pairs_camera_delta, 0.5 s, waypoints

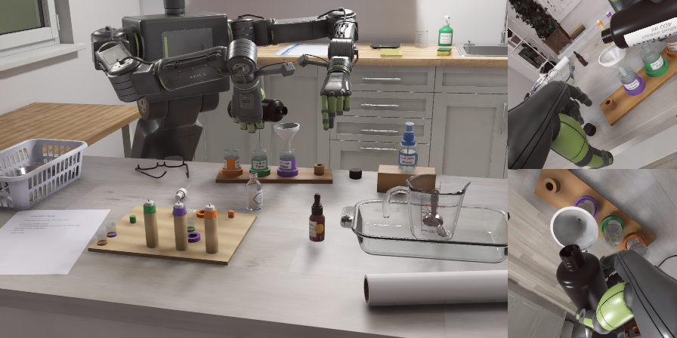R 15 -152 1518, 17 -5 99, -6 100 6, 48, tips 16 16 124, 22 79 125, 4 80 126, -13 76 122, -28 72 109. L 194 -116 1547, -2 99 12, 25 -11 96, 53, tips 15 0 124, 15 -93 125, 6 -43 74, -10 -40 66, -21 -40 59. Base. Camera 512, -3 -95 -32

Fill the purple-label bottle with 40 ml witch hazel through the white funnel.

R: position x=+0 y=+0 z=+0 rotation rx=+0.1 ry=+0.0 rz=+0.1 grip=-14 thumb thumb_x=+5 thumb_y=+52 thumb_z=-21 index index_x=-2 index_y=-30 index_z=-8 middle middle_x=+0 middle_y=-19 middle_z=-5 ring ring_x=+0 ring_y=-7 ring_z=-1 little little_x=+0 little_y=+0 little_z=+0 | L: position x=+0 y=+0 z=+0 thumb thumb_x=+0 thumb_y=+0 thumb_z=+0 index index_x=+0 index_y=+0 index_z=+0 middle middle_x=+0 middle_y=+0 middle_z=+0 ring ring_x=+0 ring_y=+0 ring_z=+0 little little_x=+0 little_y=+0 little_z=+0 | base forward=+0 left=+0 turn_left=+0.0
